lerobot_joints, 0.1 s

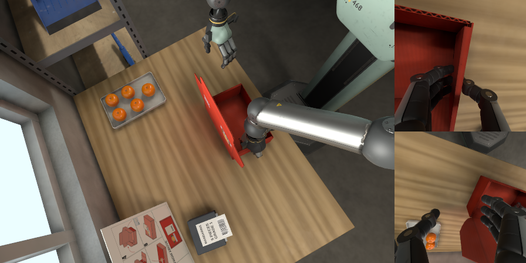R joints 115 56 -114 118 -69 8 43, 498 -245 975, 13 16 -98, -33 94 11, 81, tips 0 -50 145, 23 49 147, 0 48 147, -23 48 147. L joints 99 13 -125 86 -66 8 73, 549 124 829, 0 16 -99, 0 99 16, 5, tips 0 2 143, 23 -19 145, 0 -21 145, -23 -22 145. Torso joints 725. Base. Camera 745 213 1716, -4 -29 -96, -87 47 -11
{"right_j1.pos": 114.9, "right_j2.pos": 56.0, "right_j3.pos": -114.4, "right_j4.pos": 118.3, "right_j5.pos": -69.0, "right_j6.pos": 8.1, "right_j7.pos": 43.3, "right_grip.pos": 64, "right_thumb_x.pos": 0.0, "right_thumb_y.pos": -50.0, "right_thumb_z.pos": 145.1, "right_index_x.pos": 23.0, "right_index_y.pos": 48.5, "right_index_z.pos": 146.7, "right_middle_x.pos": 0.0, "right_middle_y.pos": 48.3, "right_middle_z.pos": 146.7, "right_ring_x.pos": -23.0, "right_ring_y.pos": 48.4, "right_ring_z.pos": 146.6, "left_j1.pos": 99.3, "left_j2.pos": 12.5, "left_j3.pos": -124.9, "left_j4.pos": 86.3, "left_j5.pos": -66.3, "left_j6.pos": 8.4, "left_j7.pos": 72.8, "left_grip.pos": 4, "left_thumb_x.pos": 0.0, "left_thumb_y.pos": 1.6, "left_thumb_z.pos": 143.1, "left_index_x.pos": 23.0, "left_index_y.pos": -19.4, "left_index_z.pos": 144.9, "left_middle_x.pos": 0.0, "left_middle_y.pos": -20.8, "left_middle_z.pos": 145.2, "left_ring_x.pos": -23.0, "left_ring_y.pos": -22.2, "left_ring_z.pos": 145.1, "t1.pos": 724.7, "forward.pos": 0.0, "left.pos": 0.0, "turn_left.pos": 0.0}

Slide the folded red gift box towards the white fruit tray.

{"right_j1.pos": 114.9, "right_j2.pos": 56.0, "right_j3.pos": -114.4, "right_j4.pos": 118.3, "right_j5.pos": -69.0, "right_j6.pos": 8.1, "right_j7.pos": 43.3, "right_grip.pos": 64, "right_thumb_x.pos": 0.0, "right_thumb_y.pos": -50.2, "right_thumb_z.pos": 145.0, "right_index_x.pos": 23.0, "right_index_y.pos": 48.5, "right_index_z.pos": 146.7, "right_middle_x.pos": 0.0, "right_middle_y.pos": 48.1, "right_middle_z.pos": 146.9, "right_ring_x.pos": -23.0, "right_ring_y.pos": 48.3, "right_ring_z.pos": 146.9, "left_j1.pos": 99.3, "left_j2.pos": 12.4, "left_j3.pos": -124.9, "left_j4.pos": 86.2, "left_j5.pos": -66.4, "left_j6.pos": 8.4, "left_j7.pos": 73.0, "left_grip.pos": 0, "left_thumb_x.pos": 0.0, "left_thumb_y.pos": -16.1, "left_thumb_z.pos": 132.3, "left_index_x.pos": 23.0, "left_index_y.pos": -12.2, "left_index_z.pos": 142.6, "left_middle_x.pos": 0.0, "left_middle_y.pos": -12.8, "left_middle_z.pos": 142.7, "left_ring_x.pos": -23.0, "left_ring_y.pos": -11.5, "left_ring_z.pos": 141.6, "t1.pos": 724.7, "forward.pos": 46.6, "left.pos": -0.3, "turn_left.pos": 0.0}
